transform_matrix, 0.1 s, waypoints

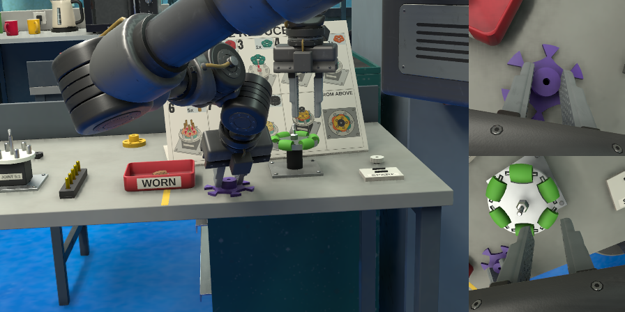R 573 -97 971, 1 0 -100, -75 -66 0, 30. L 593 69 871, 62 -23 -75, -34 -94 0, 28. Base. Camera -414 754 1236, 79 -55 -26, -58 -81 -4
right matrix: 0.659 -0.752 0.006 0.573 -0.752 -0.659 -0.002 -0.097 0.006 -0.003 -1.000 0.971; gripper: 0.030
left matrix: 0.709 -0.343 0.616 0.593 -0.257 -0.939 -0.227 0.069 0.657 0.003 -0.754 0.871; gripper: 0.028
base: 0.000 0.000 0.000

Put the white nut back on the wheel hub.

right matrix: 0.819 -0.573 -0.001 0.553 -0.573 -0.819 -0.004 -0.172 0.001 0.004 -1.000 0.961
left matrix: 0.708 -0.343 0.617 0.594 -0.257 -0.939 -0.227 0.068 0.658 0.003 -0.753 0.872; gripper: 0.019
base: 0.000 0.000 0.001
